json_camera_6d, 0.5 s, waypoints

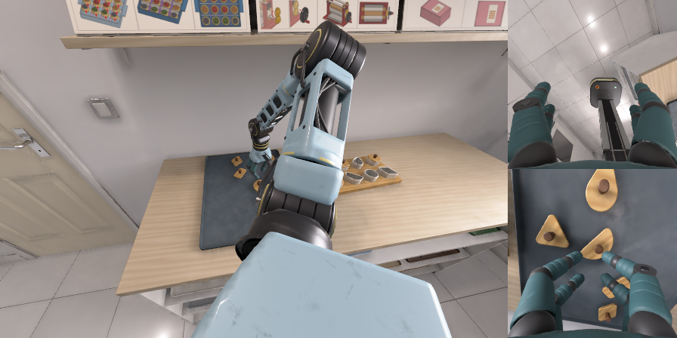R 27 15 736, 1 74 67, -91 29 -31, 25, tips 19 -21 131, 19 21 131, -19 20 131, -19 -20 131. L -528 262 105, 0 74 67, 34 -63 70, 112, tips 19 66 131, 19 -66 131, -19 -66 131, -19 66 131. Base. Head -70 42. Camera 577, 0 -74 -67
{"right": {"position": [0.027, 0.015, 0.736], "rotation": [0.424, 0.602, -0.677, -0.906, 0.290, -0.309], "gripper": 0.025, "thumb": [0.019, -0.021, 0.131], "index": [0.019, 0.021, 0.131], "middle": [-0.019, 0.020, 0.131], "ring": [-0.019, -0.020, 0.131]}, "left": {"position": [-0.528, 0.262, 0.105], "rotation": [-0.941, -0.227, 0.250, 0.338, -0.630, 0.700], "gripper": 0.112, "thumb": [0.019, 0.066, 0.131], "index": [0.019, -0.066, 0.131], "middle": [-0.019, -0.066, 0.131], "ring": [-0.019, 0.066, 0.131]}, "base": [0.000, 0.000, 0.000], "head": [-1.226, 0.733]}

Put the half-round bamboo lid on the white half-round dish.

{"right": {"position": [0.016, 0.025, 0.745], "rotation": [0.400, 0.616, -0.678, -0.916, 0.269, -0.296], "gripper": 0.025, "thumb": [0.019, -0.021, 0.131], "index": [0.019, 0.021, 0.131], "middle": [-0.019, 0.020, 0.131], "ring": [-0.019, -0.020, 0.131]}, "left": {"position": [-0.527, 0.262, 0.105], "rotation": [-0.941, -0.227, 0.250, 0.338, -0.630, 0.700], "gripper": 0.112, "thumb": [0.019, 0.066, 0.131], "index": [0.019, -0.066, 0.131], "middle": [-0.019, -0.066, 0.131], "ring": [-0.019, 0.066, 0.131]}, "base": [0.000, 0.000, 0.000], "head": [-1.225, 0.733]}
